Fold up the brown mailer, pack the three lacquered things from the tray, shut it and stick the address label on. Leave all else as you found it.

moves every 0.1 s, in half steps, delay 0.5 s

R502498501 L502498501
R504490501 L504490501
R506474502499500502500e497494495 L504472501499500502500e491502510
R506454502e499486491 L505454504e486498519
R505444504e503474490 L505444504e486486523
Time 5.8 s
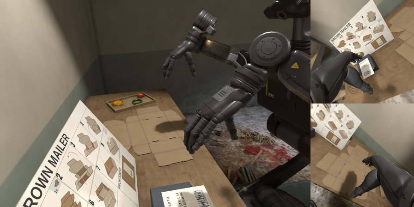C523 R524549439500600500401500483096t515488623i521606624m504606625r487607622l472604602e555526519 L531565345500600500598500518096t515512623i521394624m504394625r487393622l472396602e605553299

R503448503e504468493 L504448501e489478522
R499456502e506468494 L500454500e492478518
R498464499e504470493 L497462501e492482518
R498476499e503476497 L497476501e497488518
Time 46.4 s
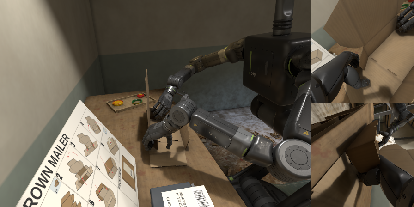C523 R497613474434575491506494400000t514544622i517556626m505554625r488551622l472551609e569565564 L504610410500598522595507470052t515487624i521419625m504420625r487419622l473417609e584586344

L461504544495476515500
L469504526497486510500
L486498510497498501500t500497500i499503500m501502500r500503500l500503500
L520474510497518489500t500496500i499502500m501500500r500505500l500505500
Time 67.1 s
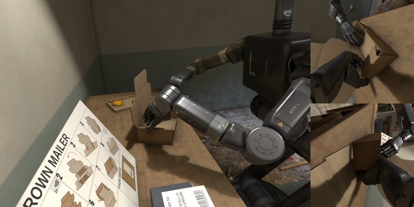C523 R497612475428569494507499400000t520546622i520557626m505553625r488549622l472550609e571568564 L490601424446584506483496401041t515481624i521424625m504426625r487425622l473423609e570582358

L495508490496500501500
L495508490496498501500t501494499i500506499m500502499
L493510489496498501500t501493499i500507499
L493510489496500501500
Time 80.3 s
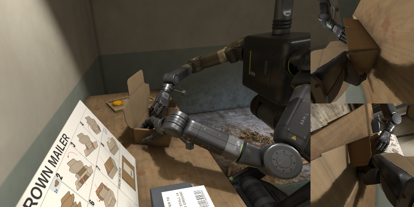C523 R496612473443582492506495400000t520546622i522557626m503554625r488551622l473550609e566565561 L485609417424563516480501402018t514467622i521434624m504434625r488433622l472432609e582594356

Lt501504502i500498501r500503499l500502500
L498528493t501502502i500496501r500506499l500505500
Rt498527485i500477490r501493497 L497520497499504510500t501500502l500505500
L496514501501506511500t500497501m500501500r500500499l500506500
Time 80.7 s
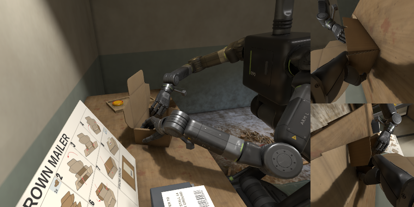C523 R496612473443582492506495400000t520546622i520557626m506554625r488551622l472550609e566565561 L485609417425564515481500402017t514467622i521435624m504434625r488433622l472432609e582594356

L495506503501506509500t500496500i500499500r500499500l500506500
L496504501501504509500t500495500r500499500l500506500
Lt500495500l500501500
L499510497t500496500i500499500
L499516497t500498499i499500500m500502499l500494499
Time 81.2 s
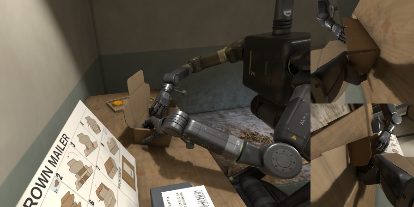C523 R496612473443582492506495400000t519546622i519557626m506554625r488550622l473550608e566565561 L485609417425564515480500402020t515468624i521432625m504434626r487436622l472437609e582593356

L499520497t502484494i499508499m500506498r500502499
L499526497t503472486i499515496m500510496r500504499
L499530496t505465481i500517494m500511495r500504499l500501500
L499534496t505467482r500503499l500501500
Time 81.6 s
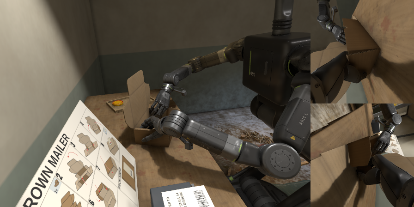C523 R496612473443582493506495400000t519546622i519557626m506554625r488550622l473550608e566565562 L485609418424562517478500402016t515464625i521431625m504434626r487435622l472441610e582594357

L499536496t505467482i500515495r501504499
Ll500501500
hold
Lm501510497
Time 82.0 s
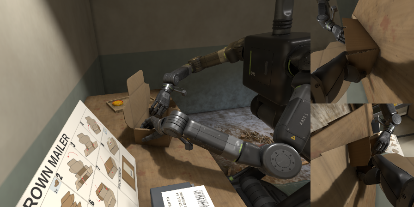C523 R496612473443582493506495400000t519546622i519557626m506554625r488550622l473550608e566565561 L484609418423562516479500402010t515461623i520435624m504436625r487437621l473436609e582594357

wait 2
L500528500494504494500t503478490i499510497m500507498r500502499
L500520500485504483500t501494498i500502499m500502499r500501500
L499512502482502478500t501501500i500499500m500499500r500499500l500499500
L501500504481500475500t502502500i501498500m500498500r500498500l500498500
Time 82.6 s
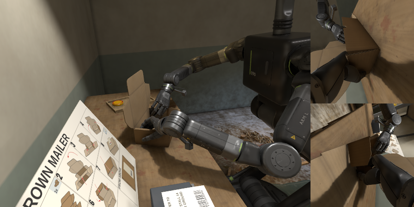C523 R496612473443582493506495400000t519546622i519557626m506554625r488550622l473550608e566565561 L484609418424562516480500402009t514460623i521436624m504436625r488438621l473438609e582594357

Ri501477489m499488493l500501500 L500488506481500475500t502502500i500498500m500497500r500497500l500497500
L503482505482500478500i500498500r500498500
L504486501488500486500r500501500
Lr500501500
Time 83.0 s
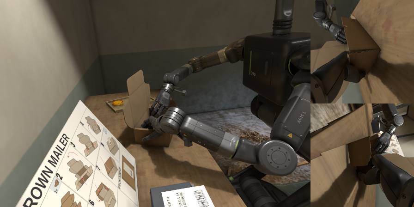C523 R496612473443582493506495400000t519546622i519557626m506554625r488550622l473550608e566565562 L485611418433573510479493403011t513461623i521435624m504436625r488437621l473437609e577590358

Lr500501500
Lt501501501i500497501m500502500r500501501l500502500
Lt501499501m500505500r500504501l500504500
Lt500498501m500500501
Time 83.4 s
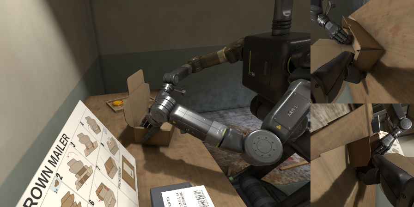C523 R496612473443582493506495400000t519546622i519557626m503553625r488549622l473551608e566565562 L485609418443582502477486404016t514463624i521431624m504433625r488435621l473435609e569584360

Lt500496500m500499500r500500499l500504500
Lt500500499m500502499r500500499l500500501
Lt501487495i500508499m500506498r500501499l500496500
Lt503474488i500515496m500510496r500504499
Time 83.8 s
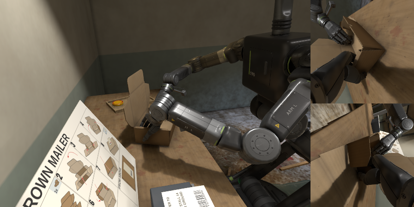C523 R496612473443582493506495400000t519546622i519557626m503553625r488549622l473551608e566565562 L485609418443582502477486404017t515464624i521429625m504433626r488437622l473437609e569584360

Lt505466482i499518494m501512496r500505498
L501498503503500499500t504473485i499513496r501506498
Rt497527485 L500498500512500495500t504473485m500510496r501506498l500501500
L500496500523498493500i500512496m500510496
